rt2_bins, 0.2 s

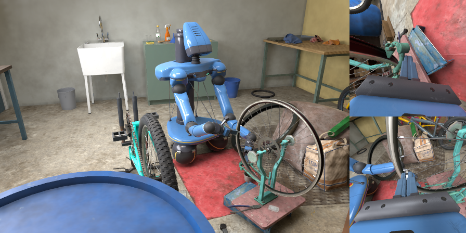R 658 -186 506, 10 93 -36, 99 -14 -8, 5. L 701 -98 239, 41 -73 -54, -27 47 -84, 0. Base. Camera 1730 -1417 1270, -76 53 -38, 58 81 -2

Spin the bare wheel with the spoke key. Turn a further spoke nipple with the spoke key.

0 131 140 130 102 132 129 255 128 128 128 128 128 128 255 128 128 128
